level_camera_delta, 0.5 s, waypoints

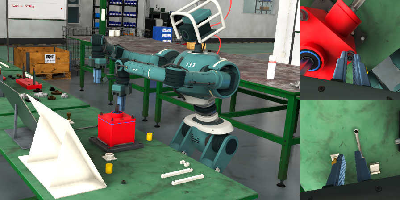R -253 410 2122, 0 100 -1, 56 -1 -83, 20. L -109 497 1905, 0 100 0, 44 0 90, 12. Base. Camera 654, 1 23 97, 100 -6 0

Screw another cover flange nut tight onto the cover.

R500500500 L500501499500500500515 B500500500
